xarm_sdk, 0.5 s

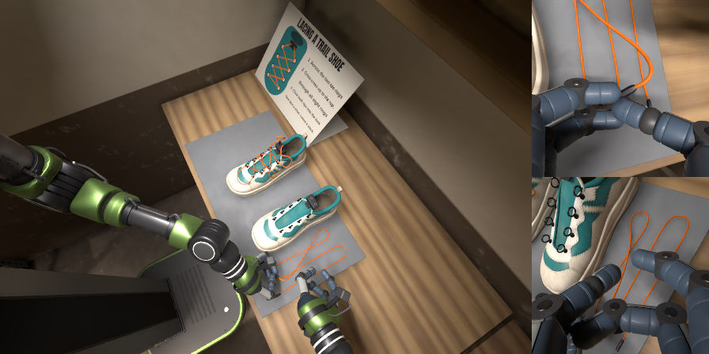R 483 -164 158, 43 56 -70, 58 -77 -26, 0, tips 0 -8 145, 12 18 147, -12 -21 97. L 397 -120 72, 53 -26 -81, -23 -96 16, 0, tips 0 3 128, 12 -9 130, -12 -3 130. Base. Camera 361 -136 800, 19 37 -91, 89 -45 0
right.set_servo_cartesian([483.0, -164.0, 157.6, -159.8, -41.4, 23.3])
right.set_gripper_position(0)
right.move_thumb(0.0, -8.0, 144.8)
right.move_index(11.5, 17.6, 146.8)
right.move_middle(-11.5, -21.5, 97.4)
left.set_servo_cartesian([397.4, -120.1, 71.7, 168.9, -34.6, -7.4])
left.set_gripper_position(0)
left.move_thumb(0.0, 2.6, 128.1)
left.move_index(11.5, -8.6, 130.5)
left.move_middle(-11.5, -3.5, 130.2)
base.move(0.0, 0.0, 0.0)

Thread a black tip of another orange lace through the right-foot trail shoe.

right.set_servo_cartesian([483.4, -163.7, 157.9, -159.8, -41.4, 23.3])
right.move_thumb(0.0, -8.2, 145.1)
right.move_index(11.5, 17.2, 146.5)
right.move_middle(-11.5, -22.0, 97.1)
left.set_servo_cartesian([416.1, -138.9, 82.5, 181.4, -53.5, -27.0])
left.move_thumb(0.0, -1.6, 125.4)
left.move_index(11.5, -4.5, 128.1)
left.move_middle(-11.5, 0.6, 127.8)
base.move(0.0, -0.1, 0.0)
